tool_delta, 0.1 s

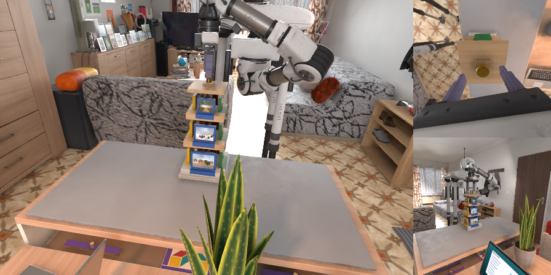R 9 179 824, -1 100 1, 6 1 -100, 76. Base. Camera 568, 1 46 89, 100 -3 0

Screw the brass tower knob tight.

R474491473499481503515
